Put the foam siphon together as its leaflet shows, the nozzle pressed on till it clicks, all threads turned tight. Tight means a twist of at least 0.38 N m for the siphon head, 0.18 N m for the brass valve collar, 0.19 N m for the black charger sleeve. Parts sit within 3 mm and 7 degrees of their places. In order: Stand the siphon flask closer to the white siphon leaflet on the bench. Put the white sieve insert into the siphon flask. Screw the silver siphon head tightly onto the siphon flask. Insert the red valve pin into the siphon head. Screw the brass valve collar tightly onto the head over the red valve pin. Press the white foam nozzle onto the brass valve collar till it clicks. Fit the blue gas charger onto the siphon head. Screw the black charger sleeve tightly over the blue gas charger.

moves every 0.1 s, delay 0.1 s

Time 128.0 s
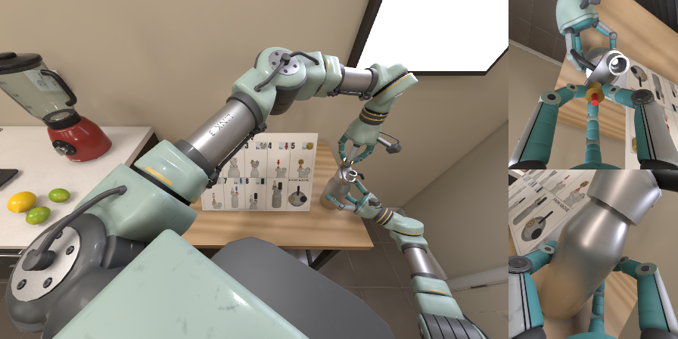C548 R578634349428499570570502572063t500438646i516522642m482523643e596621242 L576600352500600500442500419021t500523646i515491646m487492645e508533334 E533547

hold
hold
Lt500483492i484517488m516509491
L499497499500497500500t500494498i494506497m506503498
L499496498500485500500t500501500i501500500m499500500
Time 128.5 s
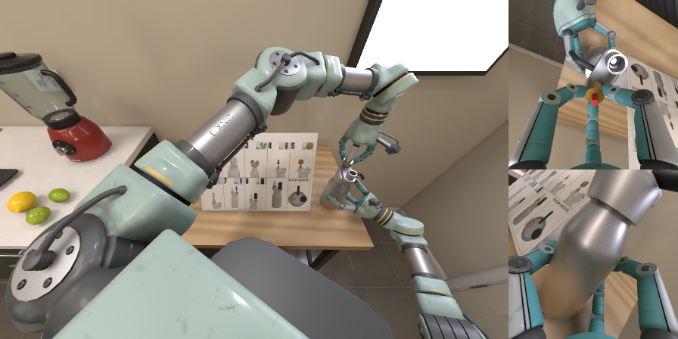C548 R578634349428499570570502572062t500438646i516522642m482522643e596621242 L576600352500600500441500420021t500523646i515491646m487492645e508533334 E533547

L498494498500470500500t500502500i502499500m499499500
L498493498500451499500m499499499
L498492498500437499500m500500499
L498493498500428500500
